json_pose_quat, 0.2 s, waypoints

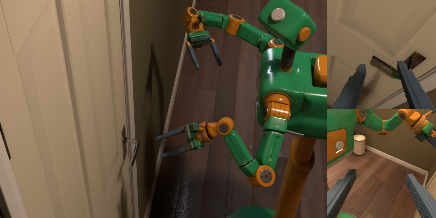R 329 -55 1194, -42 83 -36, 88 47 5, 80. L 442 315 1115, 88 12 -47, 37 -79 49, 50. Camera 265 1425 2364, 11 -71 -69, -99 -16 1
{"right": {"position": [0.329, -0.055, 1.194], "rotation": [0.474, -0.414, -0.713, -0.308], "gripper": 0.080}, "left": {"position": [0.442, 0.315, 1.115], "rotation": [0.118, 0.801, 0.303, 0.503], "gripper": 0.050}}

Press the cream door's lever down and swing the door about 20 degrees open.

{"right": {"rotation": [0.474, -0.413, -0.713, -0.308]}, "left": {"position": [0.451, 0.309, 1.107], "rotation": [0.163, 0.788, 0.364, 0.469]}}
